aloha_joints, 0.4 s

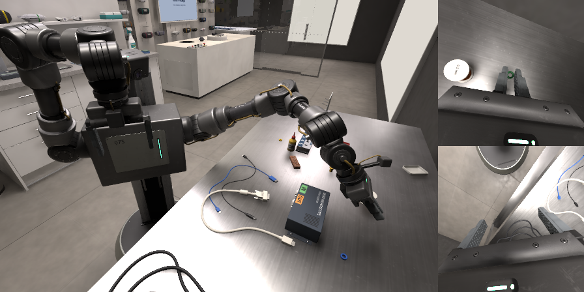R joints 168 -6 -127 84 -44 81 -171, 387 1 243, 0 0 -100, 0 100 0, 110. L joints -42 130 36 77 -61 -8 -24, 643 642 59, 53 47 -71, 70 -71 6, 15. Torso joints 462. Base. Camera 896 91 544, -80 25 -54, 30 96 0
[-0.729, 2.269, 0.632, 1.349, -1.058, -0.143, -0.418, 0.13, 2.926, -0.104, -2.224, 1.469, -0.773, 1.415, -2.991, 1.00, 0.462, 0.000, 0.000, 0.000]

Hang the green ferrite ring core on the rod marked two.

[-0.475, 2.131, 0.587, 1.490, -1.277, -0.190, -0.177, 0.00, 2.926, -0.103, -2.223, 1.471, -0.773, 1.413, -2.991, 1.00, 0.462, 0.000, 0.000, 0.000]
